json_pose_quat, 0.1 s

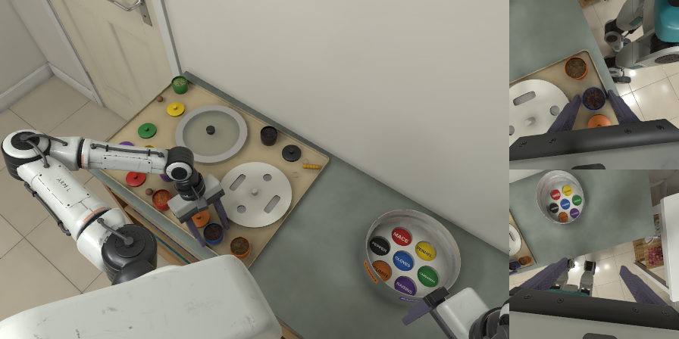R 416 -144 1155, 0 0 -100, 0 -100 0, 128. L 220 344 836, 5 -31 -95, -98 -18 0, 68. Base. Camera 155 -80 1808, 22 48 -85, 89 -46 -3
{"right": {"position": [0.416, -0.144, 1.155], "rotation": [0.000, -1.000, 0.000, 0.000], "gripper": 0.128}, "left": {"position": [0.220, 0.344, 0.836], "rotation": [0.102, 0.759, -0.632, 0.121], "gripper": 0.068}, "base": [0.000, 0.000, 0.000]}

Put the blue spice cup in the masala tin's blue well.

{"left": {"position": [0.219, 0.345, 0.836], "rotation": [0.100, 0.758, -0.632, 0.125], "gripper": 0.028}}
